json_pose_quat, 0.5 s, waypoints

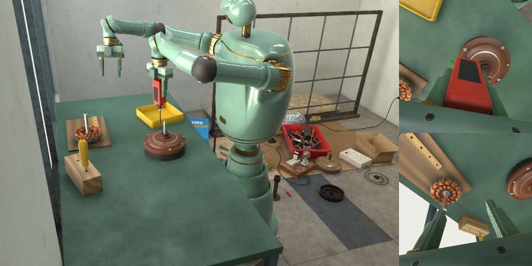R 606 -237 276, 15 32 -94, -89 45 1, 63. L 444 -42 241, 1 0 -100, -40 92 0, 42. Base. Camera 931 1362 842, -39 -79 -47, -91 42 4
{"right": {"position": [0.606, -0.237, 0.276], "rotation": [0.148, -0.515, 0.838, 0.100], "gripper": 0.063}, "left": {"position": [0.444, -0.042, 0.241], "rotation": [0.005, -0.206, 0.979, 0.001], "gripper": 0.042}, "base": [0.000, 0.000, 0.000]}

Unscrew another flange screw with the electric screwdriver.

{"right": {"position": [0.606, -0.237, 0.277]}, "left": {"position": [0.446, -0.043, 0.241], "rotation": [0.006, -0.206, 0.978, -0.001], "gripper": 0.032}}
